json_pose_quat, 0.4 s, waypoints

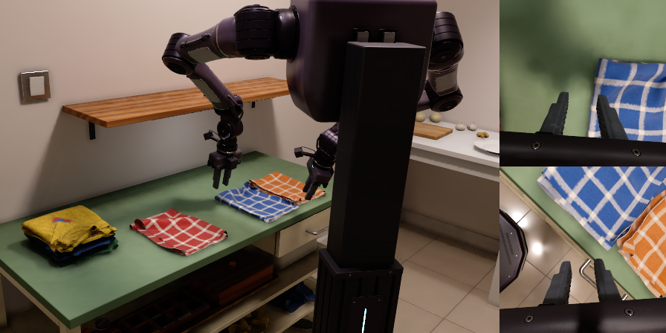R 396 -42 873, 33 20 -92, 94 -10 32, 27. L 524 226 867, 18 10 -98, 56 -83 2, 34. Base. Camera -1062 485 1492, 92 -21 -33, -21 -98 4
{"right": {"position": [0.396, -0.042, 0.873], "rotation": [0.043, 0.716, 0.670, 0.192], "gripper": 0.027}, "left": {"position": [0.524, 0.226, 0.867], "rotation": [0.019, -0.951, -0.292, -0.101], "gripper": 0.034}, "base": [0.000, 0.000, 0.000]}

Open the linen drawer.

{"right": {"position": [0.420, -0.108, 0.856], "rotation": [0.081, 0.630, 0.736, 0.234], "gripper": 0.030}, "left": {"position": [0.543, 0.214, 0.865], "rotation": [0.016, -0.949, -0.297, -0.103], "gripper": 0.037}}
